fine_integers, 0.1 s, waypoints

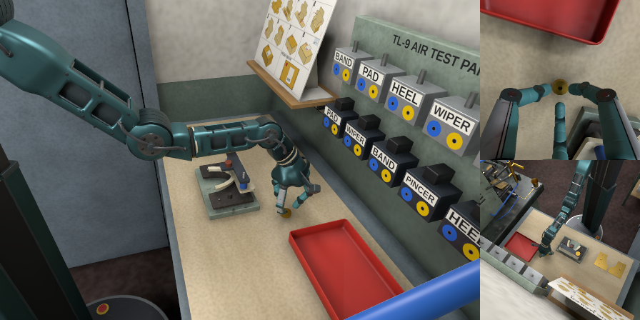R 614 174 54, 1 0 -100, -100 -9 0, 32, tips 0 -25 151, 21 12 151, -20 12 152. Base. Camera 519 -482 655, -5 82 -57, 100 7 1
61355,17368,5377,-23175,21182,-83,3230,0,-2493,15127,2147,1239,15143,-2046,1181,15157,0,0,0

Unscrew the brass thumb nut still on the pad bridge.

59297,19555,11265,-22008,22423,4,4586,0,-3168,15237,2676,1549,15192,-2667,1536,15204,-1,0,0
